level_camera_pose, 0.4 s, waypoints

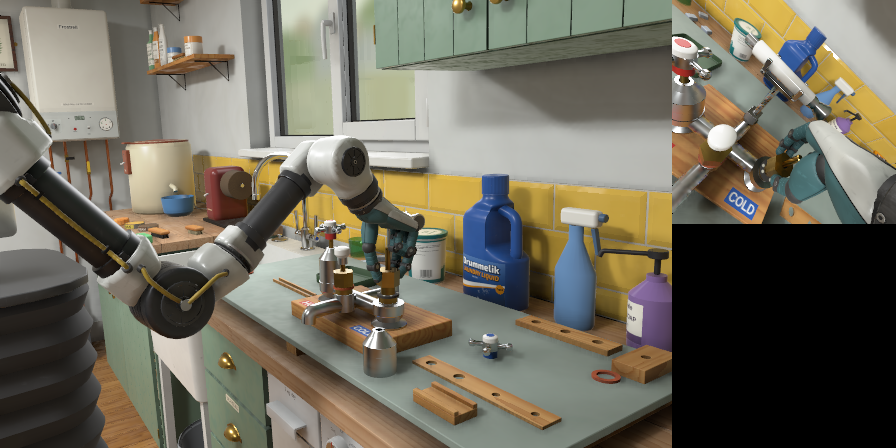R 76 254 939, 0 100 1, 79 0 61, 27, tips 15 26 124, 24 68 125, 7 68 125, -10 43 56, -22 42 51. Base. Camera 416, -1 18 98, 100 4 0
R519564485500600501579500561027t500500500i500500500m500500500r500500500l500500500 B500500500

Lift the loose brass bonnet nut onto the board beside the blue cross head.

R519563485500600501595500533012t502522493i498490497m500489496r501499500l501499501
